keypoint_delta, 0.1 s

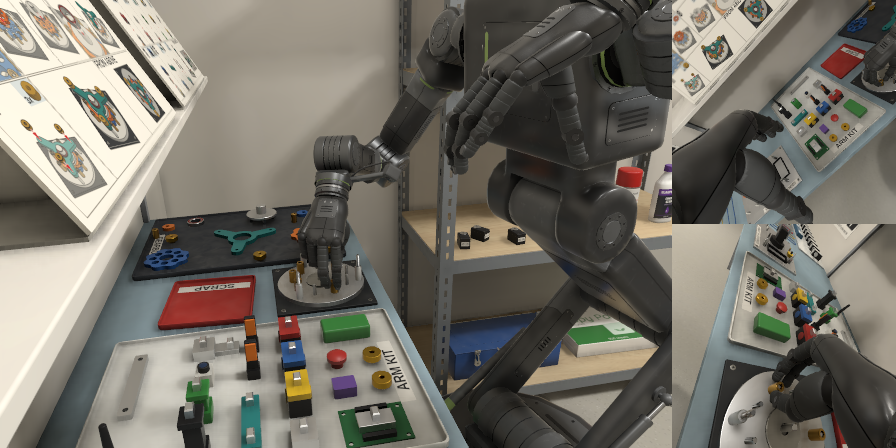R -21 415 772, -3 100 -7, -22 -8 -97, 10, tips 16 34 124, 24 58 125, 6 59 125, -10 43 56, -22 42 51. L 172 133 488, 1 100 0, 100 -1 -3, 96, tips 15 12 123, 21 -106 124, 4 -106 125, -13 -107 122, -28 -104 102. Base. Camera 1185, -2 38 93, 100 4 0

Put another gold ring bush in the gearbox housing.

R499481506501500508498499490t500495500i500506500m500506500r500500501l500500500 L500500500500500500500500500 B500500500
